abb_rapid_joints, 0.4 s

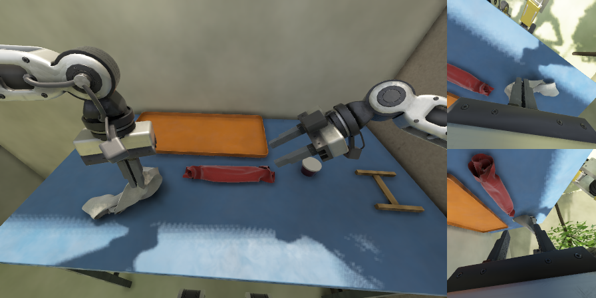R joints 69 62 -71 112 121 -59 -54, 398 -111 175, -4 78 -62, -100 -4 1, 50. L joints 113 54 -109 126 -71 86 -93, 315 194 163, -16 0 -99, -32 95 5, 3. Torso joints 384. Base. Camera 121 4 459, 70 3 -71, 4 -100 0
T_ROB_R: MoveAbsJ [69.1,61.6,-70.9,111.7,121.2,-59.4,-54.1], vmax, fine, tool0;
T_ROB_R: g_MoveTo 50.2;
T_ROB_L: MoveAbsJ [112.8,54.4,-109.0,126.3,-71.2,85.6,-93.1], vmax, fine, tool0;
T_ROB_L: g_MoveTo 2.9;
Set_torso [383.7];
Set_base [0.0,0.0,0.0];

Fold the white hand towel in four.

T_ROB_R: MoveAbsJ [67.0,61.9,-69.4,112.0,124.5,-57.9,-57.3], vmax, fine, tool0;
T_ROB_L: MoveAbsJ [116.8,53.2,-106.4,126.5,-67.6,86.3,-74.6], vmax, fine, tool0;
T_ROB_L: g_MoveTo 5.2;
Set_base [-0.1,0.0,0.0];
